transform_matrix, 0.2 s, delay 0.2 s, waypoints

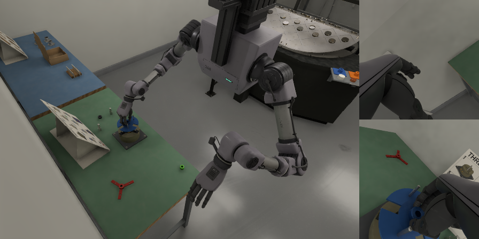R 349 -421 144, 1 3 -100, 94 35 2, 22, tips 14 28 124, 22 65 126, 5 65 125, -12 42 56, -28 39 51. L 440 270 409, 0 0 -100, -100 0 0, 96, tips 15 12 123, 26 -105 124, 5 -106 125, -16 -106 122, -40 -102 103. Base. Camera 800 472 1193, -49 -48 -72, -73 68 5
right matrix: -0.350 0.937 0.012 0.349 0.936 0.350 0.031 -0.421 0.024 0.022 -0.999 0.144; gripper: 0.022; thumb: 0.014 0.028 0.124; index: 0.022 0.065 0.126; middle: 0.005 0.065 0.125; ring: -0.012 0.042 0.056; little: -0.028 0.039 0.051
left matrix: 0.000 -1.000 0.000 0.440 -1.000 0.000 0.000 0.270 0.000 0.000 -1.000 0.409; gripper: 0.096; thumb: 0.015 0.012 0.123; index: 0.026 -0.105 0.124; middle: 0.005 -0.106 0.125; ring: -0.016 -0.106 0.122; little: -0.040 -0.102 0.103
base: 0.000 0.000 0.000

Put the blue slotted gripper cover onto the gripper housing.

right matrix: -0.341 0.940 0.019 0.349 0.940 0.341 0.024 -0.421 0.016 0.026 -1.000 0.105; gripper: 0.007; thumb: 0.019 0.062 0.110; index: 0.020 0.046 0.119; middle: 0.005 0.050 0.118; ring: -0.011 0.042 0.057; little: -0.027 0.039 0.052
left matrix: 0.000 -1.000 0.000 0.441 -1.000 0.000 -0.001 0.269 0.001 0.000 -1.000 0.409
